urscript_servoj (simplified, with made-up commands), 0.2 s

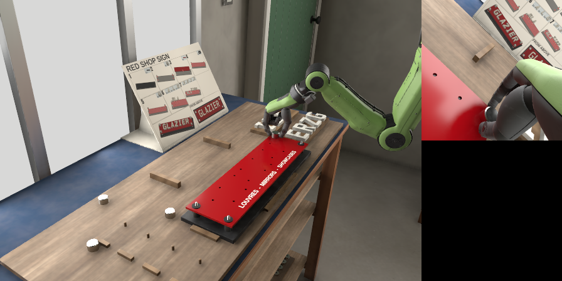R joints 5 8 123 -93 9, 475 -206 68, -1 -4 -100, 99 -14 0, 12, tips 15 27 124, 15 66 126, 6 43 72, -10 41 63. Torso joints 739. Base. Camera 408 878 579, 22 -86 -45, -97 -25 1
servoj([0.0934, 0.1382, 2.1546, -1.6155, 0.1547])
rq_move(223)
set_thumb([0.015, 0.027, 0.124])
set_index([0.015, 0.066, 0.126])
set_middle([0.006, 0.043, 0.072])
set_ring([-0.010, 0.041, 0.063])
set_torso([0.739])
set_base([0.000, 0.000, 0.0000])

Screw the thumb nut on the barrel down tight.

servoj([0.0942, 0.1411, 2.1554, -1.6187, 0.1592])
rq_move(214)
set_thumb([0.009, 0.026, 0.124])
set_index([0.022, 0.067, 0.126])
set_middle([0.006, 0.043, 0.071])
set_base([0.000, 0.000, -0.0001])
